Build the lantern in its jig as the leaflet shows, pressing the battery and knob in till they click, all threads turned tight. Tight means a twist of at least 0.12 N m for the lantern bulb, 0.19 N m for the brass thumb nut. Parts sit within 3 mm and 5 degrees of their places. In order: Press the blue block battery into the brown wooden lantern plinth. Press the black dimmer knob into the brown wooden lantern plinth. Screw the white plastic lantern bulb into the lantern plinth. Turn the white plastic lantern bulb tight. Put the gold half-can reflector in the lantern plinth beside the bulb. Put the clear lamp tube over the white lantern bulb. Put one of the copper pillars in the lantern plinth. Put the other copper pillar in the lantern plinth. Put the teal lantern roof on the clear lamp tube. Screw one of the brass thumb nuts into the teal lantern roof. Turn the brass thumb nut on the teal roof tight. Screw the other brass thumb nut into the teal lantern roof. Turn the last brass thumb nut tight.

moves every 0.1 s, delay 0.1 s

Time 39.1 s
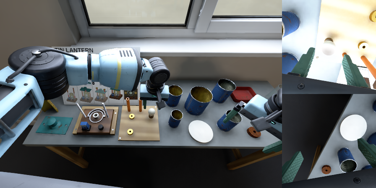C550 R581595291500600500437500577110e639540241 L514622334500600500400500506056e444547309 E506550

L500500500
L500501500
L500506499
L500512499
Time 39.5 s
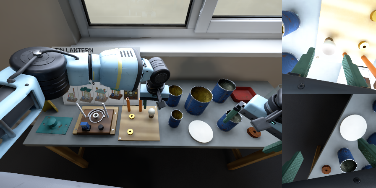C550 R581596291500600500437500577110e640540241 L514623334500600500400500506056e444547309 E506550

L500517499
L500519500
L500518500
L500514500
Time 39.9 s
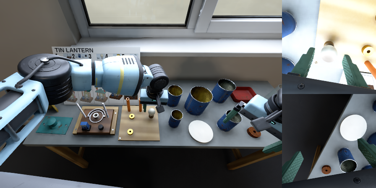C550 R581596291500600500437500577110e640540241 L514631334500600500400500506056e445552308 E506550

L499509500
hold
L500500500
L500499500500500500473
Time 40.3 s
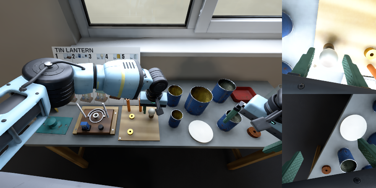C550 R581596291500600500437500577110e640540241 L514633334500600500400500506056e445554308 E506550

hold
L500500500
hold
hold
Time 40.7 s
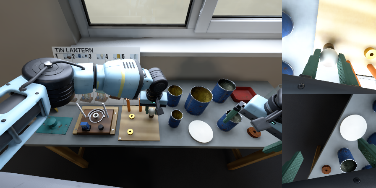C550 R581596291500600500437500577110e640540241 L514633334500600500400500506033e445553308 E506550

hold
L500500500500500500495
L500496500
L500491500e499491501
L500483500
L500478500
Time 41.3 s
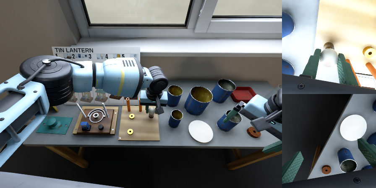C550 R581596291500600500437500577110e640540241 L514631334500600500400500506033e445552308 E506550

L500481500
L501486500
hold
L500498500
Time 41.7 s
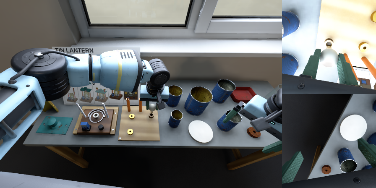C550 R581596291500600500437500577110e640540241 L514623334500600500400500506033e444548309 E506550

hold
hold
L496491500
L491481500500498499500
L484465499500496499500e480477503
